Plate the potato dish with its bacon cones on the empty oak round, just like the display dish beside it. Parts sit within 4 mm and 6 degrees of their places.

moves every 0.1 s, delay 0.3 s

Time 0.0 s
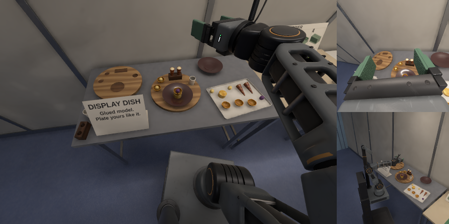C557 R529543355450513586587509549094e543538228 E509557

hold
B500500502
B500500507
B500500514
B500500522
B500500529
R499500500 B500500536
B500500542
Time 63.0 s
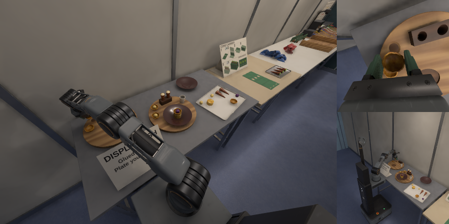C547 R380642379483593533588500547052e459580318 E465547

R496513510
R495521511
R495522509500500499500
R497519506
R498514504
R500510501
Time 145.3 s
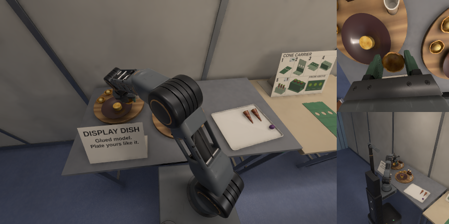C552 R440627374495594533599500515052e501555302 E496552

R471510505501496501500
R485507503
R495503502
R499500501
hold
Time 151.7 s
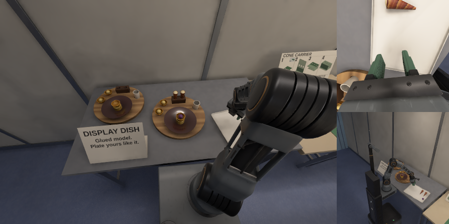C552 R600639355530594519554500416044e553539288 E496552

R555507493500510499500
R555508493500509499500
R555509492500508499500
R555510493500507500500
R551510494500506500500
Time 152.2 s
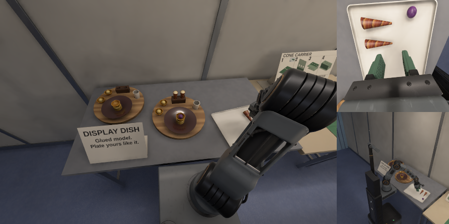C552 R629643351533593514538500408044e567545294 E496552

R541511495500505499500
R529511497500504499500
R515507499
R506502500
hold
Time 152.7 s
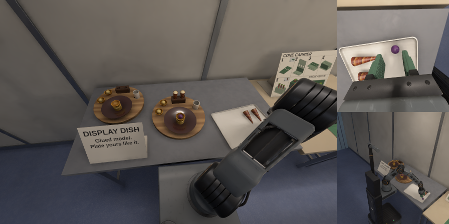C552 R652648348534593510528500404044e581554298 E496552

hold
hold
R502506501
R504512501
R505515501
R504514501
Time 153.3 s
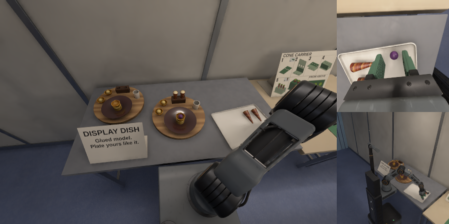C552 R653649348535593510528500404044e582555299 E496552

R504512501
R503511501
hold
R500502500
hold
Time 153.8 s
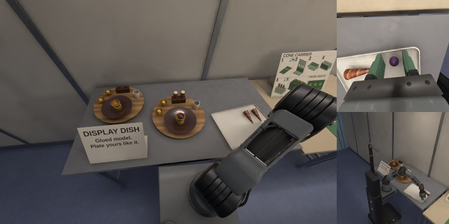C552 R656656348535593510528500404044e585559301 E496552

hold
R500500500500500500480
hold
hold
hold
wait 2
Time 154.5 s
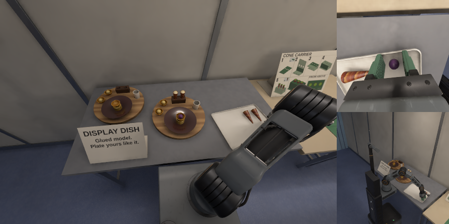C552 R656657348535593510528500404044e586560301 E496552

hold
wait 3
R500489500
R498477500500499500500
R488466502500497500500
R475463504500495500500
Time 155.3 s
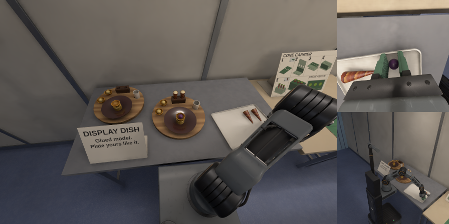C552 R656657348535593510528500404025e585559301 E496552

R463467506500493500500
R454475506500492500500
R449481507500491500500
R447484508500490501500
R446487508500489501500
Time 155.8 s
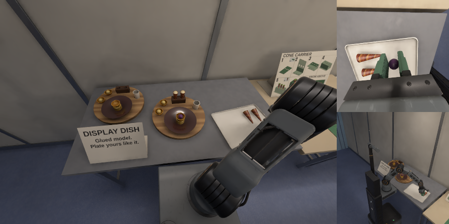C552 R644640350534593513536500407025e572547295 E496552

R446489508500489501500
R446491508499488500500
R445491508500487500500
R445492508500487501500
R445493508500486501500
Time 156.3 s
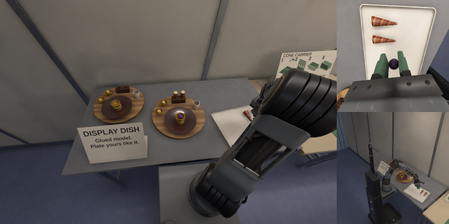C552 R615632354531593519553500415025e556539287 E496552

R445494509500485501500
R444494508500485501500
R444494508500485501500
R444495508499485501500
R444496508499485501500
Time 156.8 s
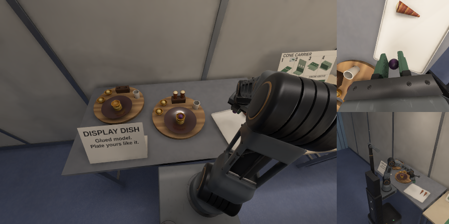C552 R586628358525593526573500431025e545536278 E496552

R444496508500485501500
R444496508500484501500
R444496508500484501500
R443497509500484501500
R443497509500483501500
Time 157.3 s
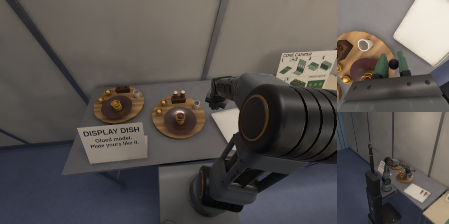C552 R556625362517593531589500454025e541535274 E496552

R443497508500483500500
R444498507500484500500
R443498507500484501500
R443498508500484501500
R443499508500485501500
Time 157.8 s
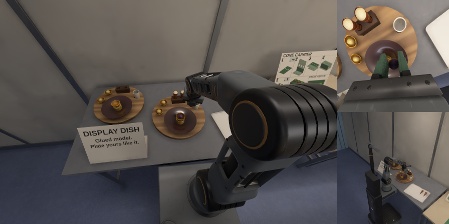C552 R527624366507593535598499482025e537535277 E496552

R443499508500485501500
R444499508500485501500
R444499508500485501500
R443500508500486501500
R443501507500486501500
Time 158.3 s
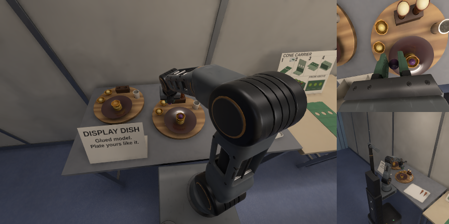C552 R497623369497594535599499510025e530538285 E496552

R443501507500487500500
R443501507500487500500
R443502507500488501500
R444502507500489501500
R444502507500489501500
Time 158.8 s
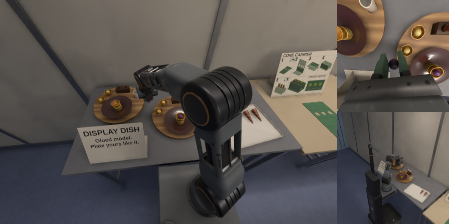C552 R467623373489594533594499534025e518544295 E496552

R444503507500490500500
R445505507500491500500
R448507507500492501500
R459509506500494501500
R471509504501496501500
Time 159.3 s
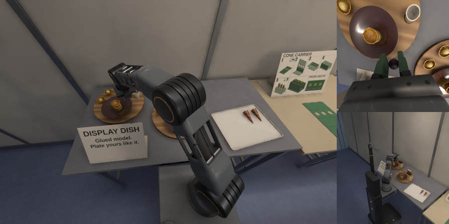C552 R437623376483594529585499552025e502557304 E496552

R485506502501498501500
hold
hold
hold
hold
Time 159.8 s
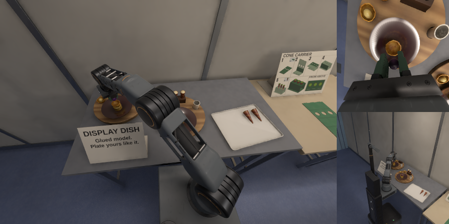C552 R421627378480594528581500559025e494567308 E496552

R497506505
R493513510
R492520512
R493522510
R496519506
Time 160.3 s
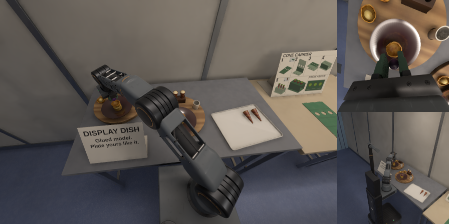C552 R420630380479594528581500559025e492570310 E496552

R498514503
R500510501
R500508500
R500505500
R500502500
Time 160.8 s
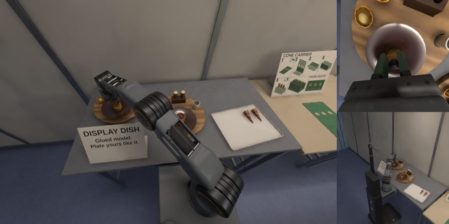C552 R418639383479594528581500559025e489577313 E496552

hold
hold
R500500500500500500506
hold
hold
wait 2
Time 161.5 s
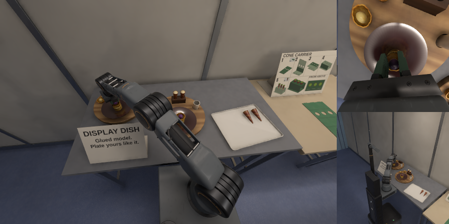C552 R418640383479594528581500559027e489577313 E496552

hold
R501489499501500501500
R503477498502500502500
R509465497502502502500
R518462497500505502518
R534472498497510500500
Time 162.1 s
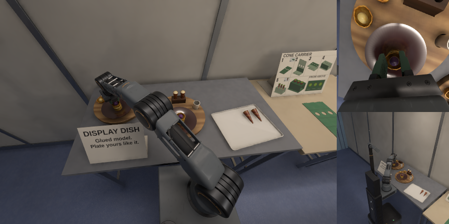C552 R418635383478593530581500559031e490574312 E496552

R548486499494514497500
R555495499493517496500
R556498498492519496500
R557500498492521496500
R557502499493522496500
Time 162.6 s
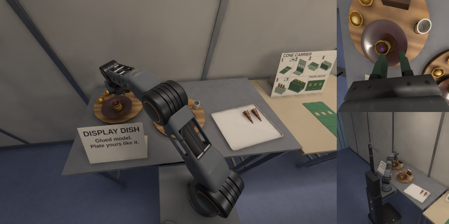C552 R437624382485595528591502542039e501559307 E496552

R557503499493523496500
R557503498493525496500
R556504498494526495500
R556504498494527495500
R556504498494528496500
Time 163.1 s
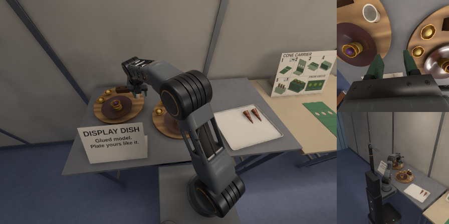C552 R468624381501598518600499501049e513551305 E496552

R557505499495529495500
R556505499496530494500
R555505498496531494500
R555505498496531495500
R555505498497531494500
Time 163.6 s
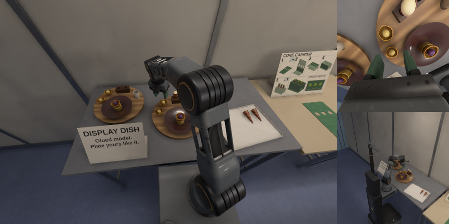C552 R497627380515599505587489452049e523548305 E496552

R554506498497531494500
R552506498497531493500
R552506498498530493500
R552506498498530493500
R552506498498530493500
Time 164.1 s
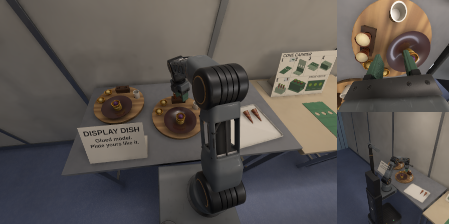C552 R526629379523597488545479413049e531548309 E496552

R552506499499530492500
R552507498499530492500
R552506498499530492500
R553507498499530492500
R553508498500529491500
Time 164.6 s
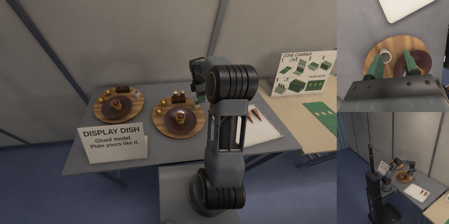C552 R554633378524593472489474404049e541552315 E496552

R553508498500528491500
R553508498500527491500
R553509498501526491500
R553510498502525491500
R553510498502524492500
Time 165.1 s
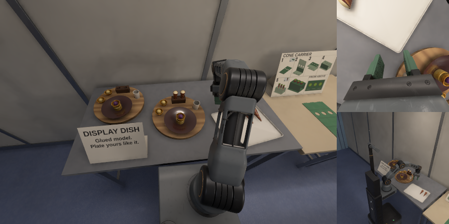C552 R583637377519589460437480425049e554560321 E496552

R553511499502522492500
R551512499503520492500
R548513498503519493500
R538513498503514494500
R526512498502509496500
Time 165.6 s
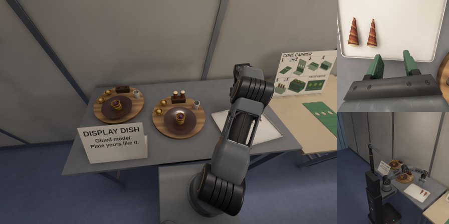C552 R611642376514589456409493459049e569572325 E496552

R512507499501504498500
hold
R500500500
hold
hold
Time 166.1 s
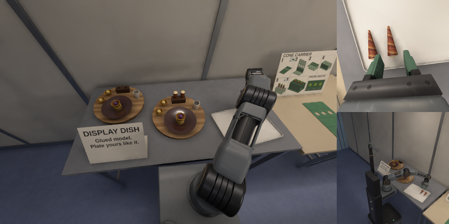C552 R623647375512589456404500474049e576580327 E496552

R502507499500500500497
R503514497
R504519494
R503518493
R502515495
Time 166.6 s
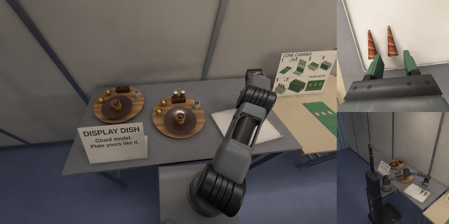C552 R624650375512589456404500473049e577580327 E496552

R501511496
R500506498
hold
hold
R500500500500499500486
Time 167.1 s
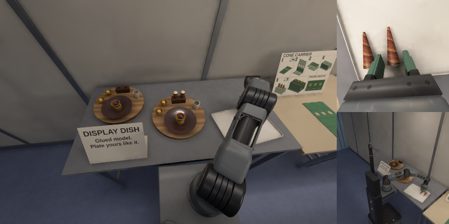C552 R625657372512589456404500473046e578581327 E496552

hold
R500500500500500500500
hold
hold
hold
hold
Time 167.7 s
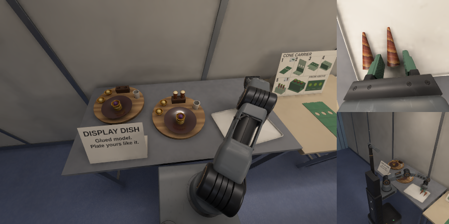C552 R625657372512589456404500473043e578581327 E496552

hold
hold
hold
R500500500500500500497
R500500500500500500497
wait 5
R500489500
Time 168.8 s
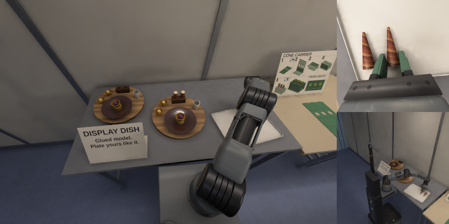C552 R625657372512589456404500473030e578581327 E496552

R498476500
R492464499502499500500
R483458499504499501500
R472458500505499502500
R462464501506499502500
R455470503507498502500
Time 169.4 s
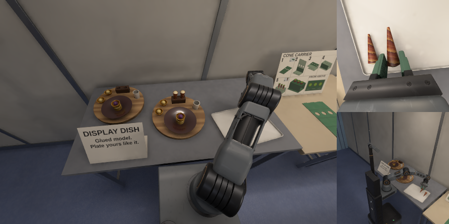C552 R621644372512591459404500472030e574572323 E496552

R452473503507498503500
R450477504507498503500
R449480505508498503500
R448482506509497503500
R448483507509497504500
